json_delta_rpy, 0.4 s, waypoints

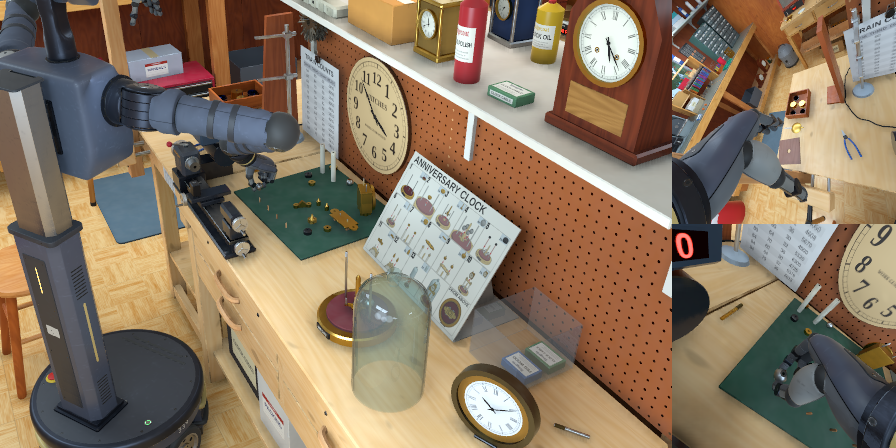R 425 -292 46, 6 13 -99, 92 -39 0, 8, tips 15 30 124, 15 63 125, 6 44 67, -10 40 59, -21 40 54. L 541 175 456, 0 0 -100, -100 0 0, 96, tips 15 12 123, 21 -106 124, 4 -106 125, -13 -107 122, -28 -104 102. Base. Camera -1114 -1381 1111, 74 40 -54, 48 -88 0

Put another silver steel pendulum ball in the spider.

{"right": {"position": {"x": 0.0, "y": -0.3, "z": 7.7}, "rotation": {"roll": 0.0, "pitch": 0.1, "yaw": 0.0}, "grip": 0.00, "thumb": {"thumb_x": 1.8, "thumb_y": 13.9, "thumb_z": -4.0}, "index": {"index_x": 1.9, "index_y": -12.8, "index_z": -3.9}, "middle": {"middle_x": 0.0, "middle_y": 0.0, "middle_z": -3.6}, "ring": {"ring_x": 0.0, "ring_y": 1.0, "ring_z": -2.0}, "little": {"little_x": -0.1, "little_y": 1.2, "little_z": -2.4}}, "left": {"position": {"x": 0.0, "y": 0.1, "z": 0.0}}}
